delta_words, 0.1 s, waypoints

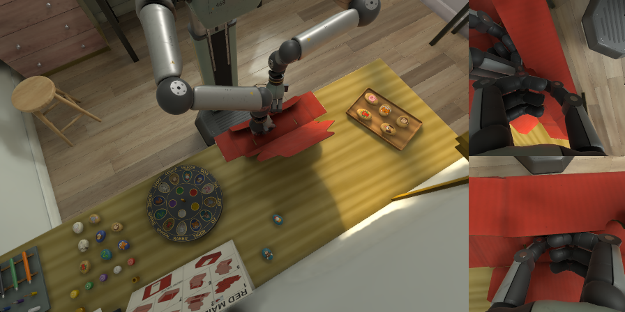R 80 961 457, 7 100 3, 87 -7 49, 0, tips 0 7 141, 23 11 108, 0 12 108, -23 11 108. L 138 921 553, -1 95 -32, 2 32 95, 0, tips 0 -3 143, 23 -11 109, 0 -11 108, -23 -11 109. Base. Camera 976, -3 94 34, 100 4 0

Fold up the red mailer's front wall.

R left 3 down 17 away 2 tipleft 1 open 18t500468513i500500499m500500500r500500500 L right 6 up 8 away 29 tipnear 5t500497499i500499501m500500500r500499501 B500500500
